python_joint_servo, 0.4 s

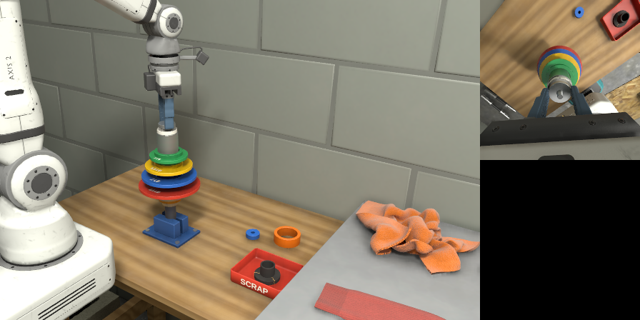R joints 10 -7 126 0 61 -155, 385 -58 304, 0 0 -100, -57 -82 0, 38. Torso joints 402. Camera -396 -773 643, 77 50 -38, 55 -83 2
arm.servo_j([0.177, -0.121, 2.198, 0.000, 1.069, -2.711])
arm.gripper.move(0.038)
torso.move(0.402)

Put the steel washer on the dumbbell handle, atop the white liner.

arm.servo_j([0.177, -0.114, 2.208, 0.000, 1.052, -2.715])
arm.gripper.move(0.062)
